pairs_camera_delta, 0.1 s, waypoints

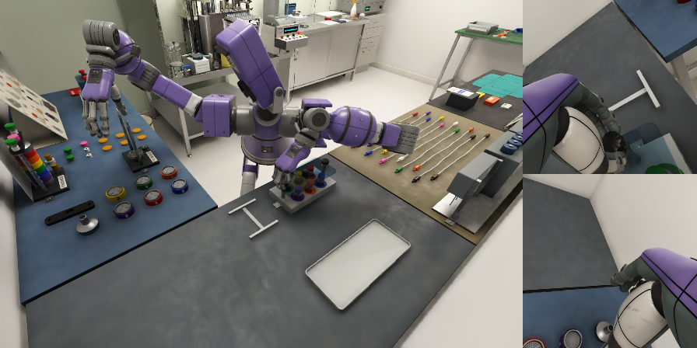R -410 -146 736, -1 77 64, -6 64 -77, 96, tips 15 -12 123, 21 106 124, 4 106 125, -13 107 122. L 76 25 865, 0 77 64, 73 -43 53, 20, tips 17 -30 124, 24 -64 125, 6 -64 125, -10 -41 57. Base. Camera 672, 1 -77 -64

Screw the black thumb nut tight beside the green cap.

R: position x=+0 y=+0 z=+0 rotation rx=+0.0 ry=+0.0 rz=+0.1 | L: position x=-1 y=+0 z=+0 rotation rx=+0.2 ry=+21.6 rz=+18.1 grip=-15 thumb thumb_x=+0 thumb_y=-17 thumb_z=-6 index index_x=-1 index_y=+9 index_z=-3 middle middle_x=-1 middle_y=+9 middle_z=-4 ring ring_x=+0 ring_y=+0 ring_z=+0 | base forward=+0 left=+0 turn_left=+0.0
